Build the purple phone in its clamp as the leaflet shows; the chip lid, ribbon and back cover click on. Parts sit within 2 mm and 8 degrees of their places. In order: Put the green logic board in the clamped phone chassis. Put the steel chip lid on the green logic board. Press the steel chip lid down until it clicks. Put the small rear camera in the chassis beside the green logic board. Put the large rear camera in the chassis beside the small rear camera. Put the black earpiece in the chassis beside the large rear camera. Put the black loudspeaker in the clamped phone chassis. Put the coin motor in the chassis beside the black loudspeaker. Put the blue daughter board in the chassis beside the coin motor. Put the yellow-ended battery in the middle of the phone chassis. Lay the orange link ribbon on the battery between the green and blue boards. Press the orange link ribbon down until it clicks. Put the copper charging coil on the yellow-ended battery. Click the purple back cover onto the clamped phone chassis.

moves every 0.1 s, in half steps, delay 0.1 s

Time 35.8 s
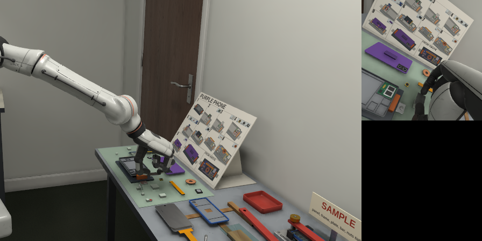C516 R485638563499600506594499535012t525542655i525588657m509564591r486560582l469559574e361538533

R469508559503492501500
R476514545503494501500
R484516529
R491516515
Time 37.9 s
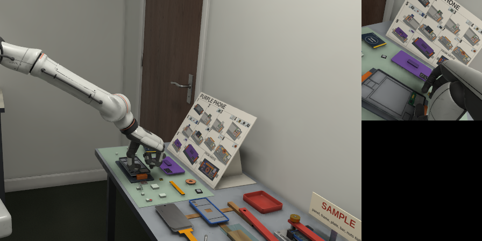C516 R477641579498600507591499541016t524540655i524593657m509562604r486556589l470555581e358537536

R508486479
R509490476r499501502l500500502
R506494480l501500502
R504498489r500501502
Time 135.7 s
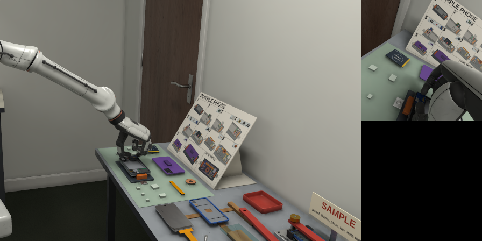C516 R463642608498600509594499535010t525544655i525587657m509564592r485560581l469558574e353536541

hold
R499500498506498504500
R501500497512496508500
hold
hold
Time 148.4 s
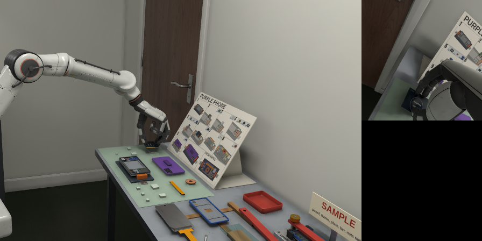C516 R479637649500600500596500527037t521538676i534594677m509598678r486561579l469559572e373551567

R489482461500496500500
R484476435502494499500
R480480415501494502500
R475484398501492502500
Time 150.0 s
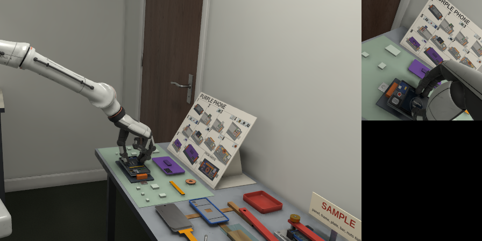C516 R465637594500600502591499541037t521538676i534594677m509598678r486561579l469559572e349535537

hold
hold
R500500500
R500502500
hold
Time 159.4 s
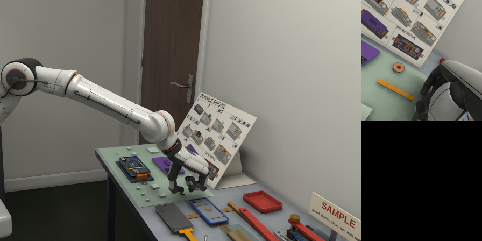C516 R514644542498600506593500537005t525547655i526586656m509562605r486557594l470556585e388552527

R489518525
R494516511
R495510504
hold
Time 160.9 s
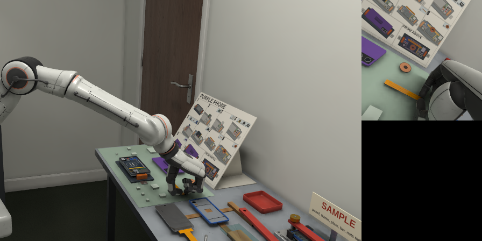C516 R512648547498600506593500537000t525553655i526580658m509562605r486557594l470556585e387552529

Rt501506497i501495497m500500495l501500496
Rm500500495r500500496l501501496
Ri501494497m500500496r499500496l501501496
R498496501m500500496r499500496
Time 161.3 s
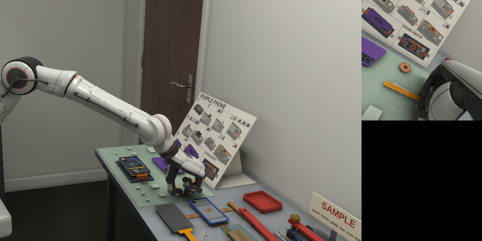C516 R512648547498600506593500537000t525552654i526580657m509562600r486557590l470556581e387552529

R498494501m500500496r500501496l500501497
Rm500500496r500501496l500501497
R497492499m500500496r500501496l500501497
R497490499m500500496r500501496l500501497
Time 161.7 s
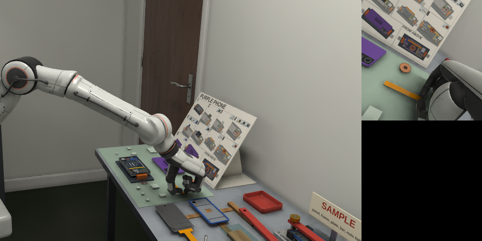C516 R512648547498600506593500537000t525552654i526579657m509562595r486558584l470558576e387552529

R497486499
R498484501m500501497r499502498l500501498
R498480501
R498480501
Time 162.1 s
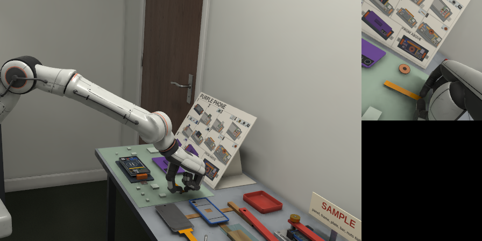C516 R512646547498600506593500537000t525552654i526580657m509562590r486559581l469559573e387551529

R497484499m500501499r500502499
hold
hold
hold
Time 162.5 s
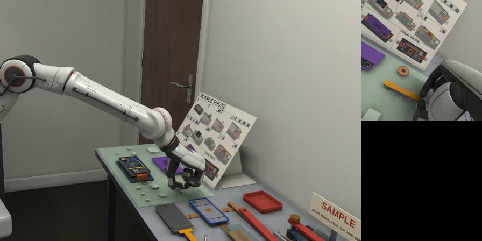C516 R512643547498600506593500537000t525552654i526580657m509564589r486561579l469559572e386551529

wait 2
R488490512
R473482527
R456476543
R444478555499502498500
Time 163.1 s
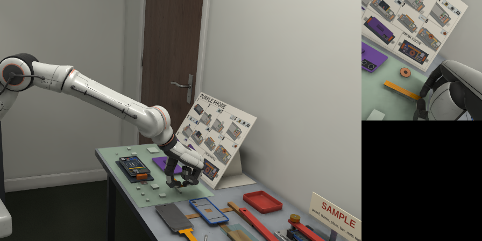C516 R510642549498600506593500537000t525552654i526580657m509564589r486561579l469559572e384549530

R429480568
R420484577498502501500
R419488579
R424494575499502503500
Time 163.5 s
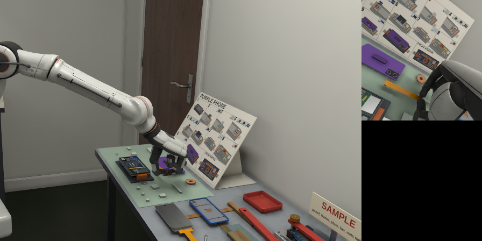C516 R498638561499600506593499536000t525552654i526579657m509564589r486561579l469559572e370541534

R431500567501502502500
R442506556
R453510547501500502500
R465514535
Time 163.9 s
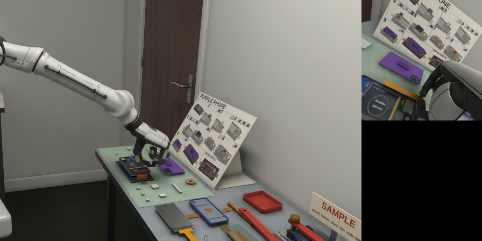C516 R481638578499600506594499534000t525552654i526579657m509564589r486561579l469559572e358537537

R477516521
R485516511500500500500
R495508504
R498502501
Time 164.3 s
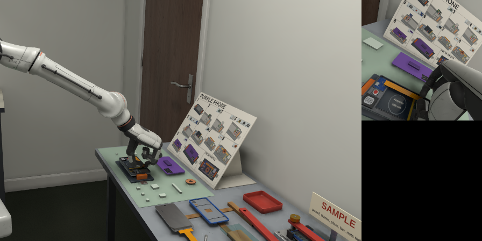C516 R475642584499600505594499534000t525552654i526580657m509564589r486561579l469559572e356537538

hold
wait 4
R499500498
hold
hold
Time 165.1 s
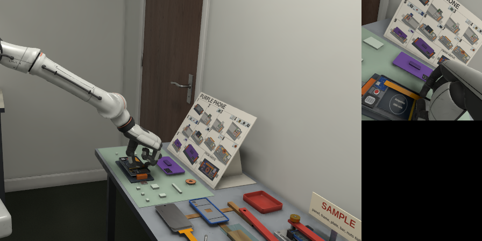C516 R475642584499600505594499534000t525552654i526580657m509564589r486561579l469559572e356537538

hold
Rt501503499i501497499
Rt501500500i500499500
Rt500499500i500501500
Rt500498500i500502500
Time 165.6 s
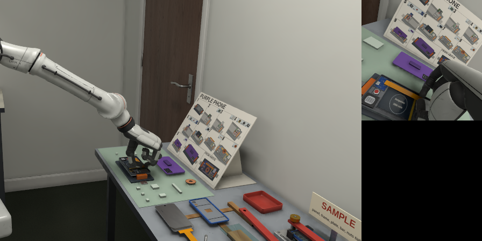C516 R475642584499600505594499534000t525552655i526579657m509564589r486561579l469559572e356537538

Rt499497500i499503500
Rt499496500i499506500m500498506r500497504l501498504
Rm500497510r500496505l500498504
Rt500498500m500497511r500497509l501497508
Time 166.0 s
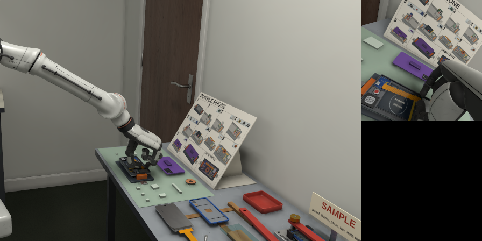C516 R475642584499600505594499534004t524548655i525585657m509562592r486559582l469558575e356537538

Rm500500509r500499507
Rm500502505r500500506l501500504
R499496498m500501503r500500503l501500502
R499492498m500500503r500500503l500500503
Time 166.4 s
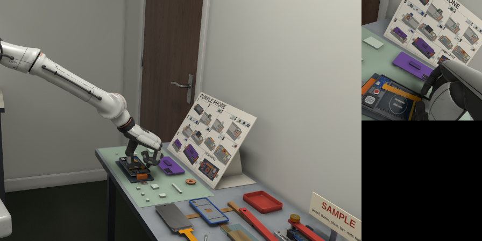C516 R475642584499600505594499534006t524547655i525587657m509561603r486557590l469556581e356537538

R500490500r500500503
R500490500r500500502l500500502
hold
hold
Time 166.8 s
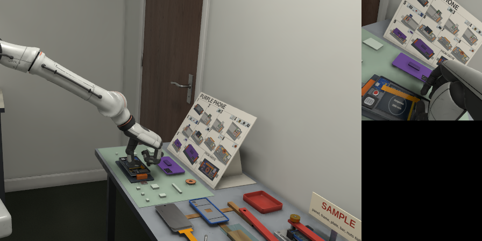C516 R475641584499600505594499534006t524547655i525587657m509561605r486557594l469556584e356536538

hold
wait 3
R497476499
R497458499
R499464498
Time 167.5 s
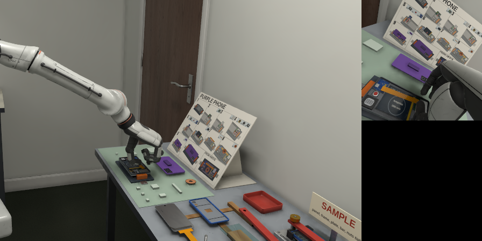C516 R475637584499600506594499534006t524547655i525587657m509561605r486557594l469556585e355536537

hold
hold
R498500501
Rt500498500i500502499
Rt500492500i499508499
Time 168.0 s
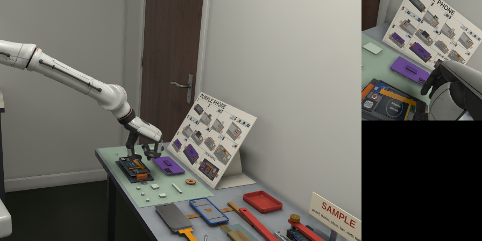C516 R475635584499600505594499534006t524547655i525587657m509561605r486557594l469556585e354536537

Rt499486502i498513500
Rt498484507i497516507
Rt495485514i497516517
Rt498488517i498515519
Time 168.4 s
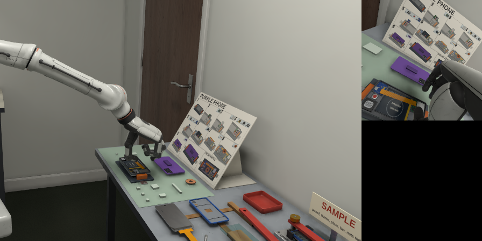C516 R475635584499600505594499534030t523531660i522603662m509561606r486557594l469556585e354536537

Rt501484513i500510511
Rt501484507i500515504
Rt501480502i500517501
R500498500t502482501i500519501
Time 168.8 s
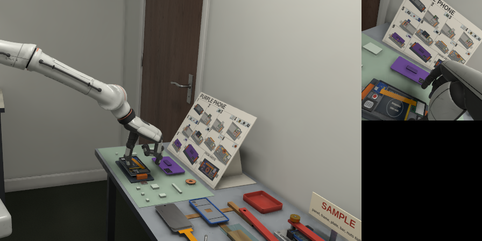C516 R475635584499600505594499534061t522510677i521624678m509561606r486557594l469556585e354536537

R502494514t503481500i500517500
R506490533499498498500t499484498i501515498
R512488556497494497500
R514490572498494495500
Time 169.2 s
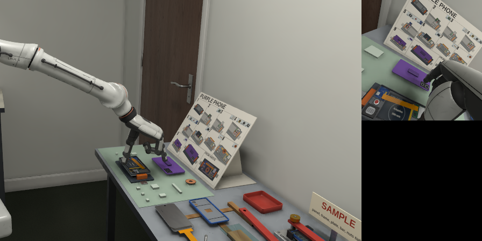C516 R476634589500600505594499535096t523487676i521647677m509561606r486557594l469556585e355536538

R516494580498494495500
R515500574498492495500
R514504566499492494500
R510506552
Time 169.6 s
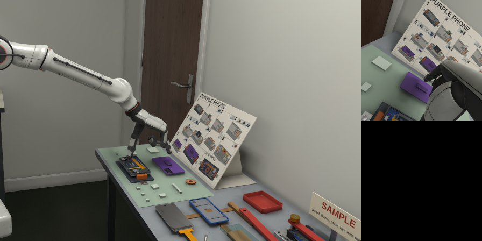C516 R480633605503600502592497540099t522484675i522649676m509561606r486557594l469556585e361539543

R505508535500498496500
R503510523
R502508510501498497500
R499508503
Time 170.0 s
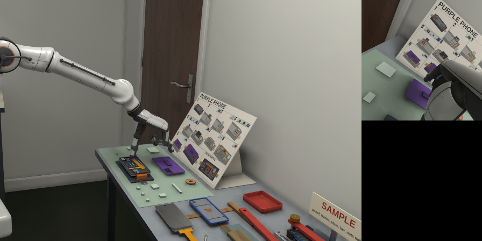C516 R482635612505600502591495541099t522484675i522649676m509561606r486557594l469556585e364540547

R497506499
R499504498
R502502499
R504500500
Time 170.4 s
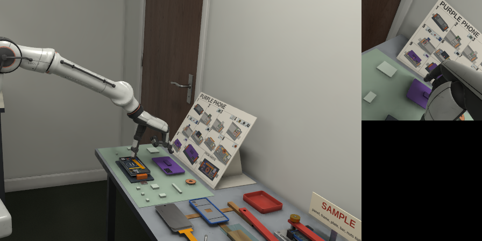C516 R482637613505600502591495542099t522484675i522649676m509561606r486557594l469556585e365541547

R505498502
R504498500
R504498500
R505498502
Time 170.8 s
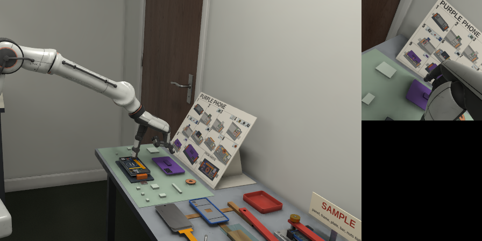C516 R483637613505600502591495542100t521484675i522649676m509561606r486557594l469556585e366541548

hold
hold
R499492498
R497484499t500501500
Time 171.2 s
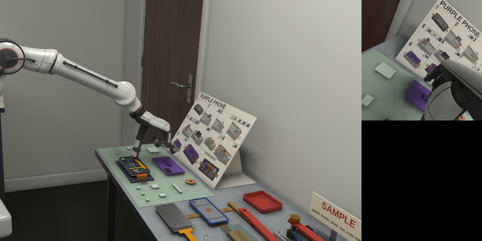C516 R484637614505600502591495542100t521484675i522649676m509561606r486557594l469556585e366542548

R484478488
R465476476t500499500
R455478467t500499500
R453486468
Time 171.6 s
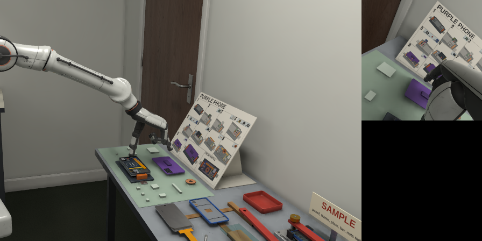C516 R480633611505600502591494542099t521485675i522649676m509561606r486557594l469556585e362539546

R469494479
hold
R499498498
hold
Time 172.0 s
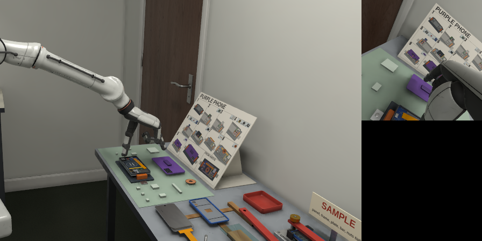C516 R474632607506600502591494542100t521484675i522649676m509561606r486557594l469556585e356537542

hold
R519496487
R537494475
R555498465
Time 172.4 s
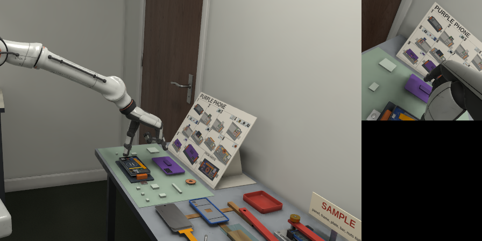C516 R477631605505600502591494542100t521484675i522649676m509561606r486557594l469556585e357537543

R565506458
R561512460
R549514468
R534514478
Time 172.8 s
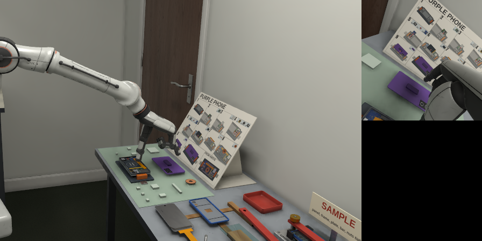C516 R490633597504600502591495542100t521484675i522649676m509561606r486557594l469556585e366540543

R519514487
R506510493
R501508497
R499506498
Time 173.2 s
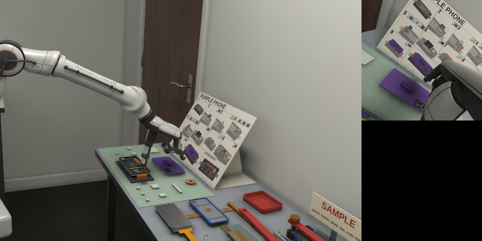C516 R494636595505600502591495542100t521484675i522649676m509561606r486557594l469556585e370542543

R497504499
hold
R496500500
R495500498
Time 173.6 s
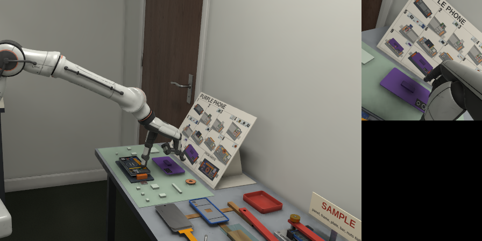C516 R494637595505600502591495542100t521484675i522649676m509561606r486557594l469556585e370542543

R495498498
R497498497
R497498497
hold
